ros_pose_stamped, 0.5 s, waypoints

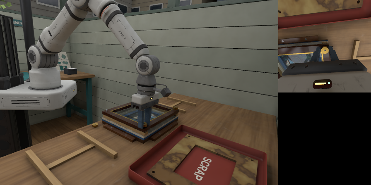R 556 -331 78, 0 0 -100, -71 -71 0, 31. Base. Camera 466 -892 351, 11 96 -26, 99 -10 5
pose: {position: {x: 0.5563, y: -0.3313, z: 0.0778}, orientation: {x: -0.924, y: 0.382, z: 0.001, w: 0.001}}
gripper: {position: 0.0309}
base: {forward: 0.0000, left: 0.0000, turn_left: 0.000}

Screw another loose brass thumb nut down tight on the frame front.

pose: {position: {x: 0.5556, y: -0.3316, z: 0.0782}, orientation: {x: -0.977, y: -0.213, z: 0.001, w: -0.001}}
base: {forward: 0.0000, left: 0.0000, turn_left: 0.001}
